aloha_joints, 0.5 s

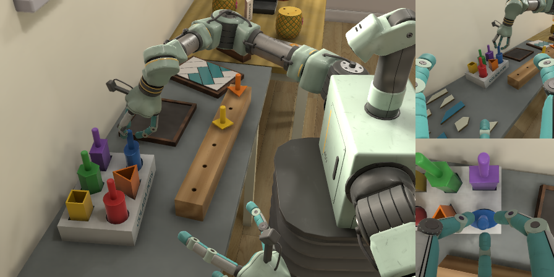R joints 99 39 -89 102 -137 103 -25, 592 -193 181, 42 -2 -91, -50 -84 -21, 31, tips 0 -25 146, 22 11 146, -18 11 146. L joints -32 64 57 143 -75 48 -102, 343 262 302, 63 -77 -14, -69 -63 35, 142, tips 0 82 147, 71 -41 147, -71 -41 147. Torso joints 402. Base. Camera 332 760 943, 4 -77 -64, -100 -4 -2
[-0.566, 1.117, 1.002, 2.504, -1.317, 0.836, -1.773, 1.00, 0.000, 0.082, 0.147, 0.071, -0.041, 0.147, -0.071, -0.041, 0.147, 1.727, 0.681, -1.546, 1.783, -2.386, 1.793, -0.442, 0.22, 0.000, -0.025, 0.146, 0.022, 0.011, 0.146, -0.018, 0.011, 0.146, 0.402, 0.000, 0.000, 0.000]

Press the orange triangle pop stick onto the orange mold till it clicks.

[-0.566, 1.118, 1.001, 2.503, -1.317, 0.835, -1.773, 1.00, 0.000, 0.082, 0.147, 0.071, -0.041, 0.147, -0.071, -0.041, 0.147, 1.817, 0.923, -1.540, 2.018, -2.351, 1.871, -0.454, 0.26, 0.000, -0.026, 0.147, 0.023, 0.012, 0.147, -0.023, 0.014, 0.147, 0.402, 0.000, 0.000, 0.000]
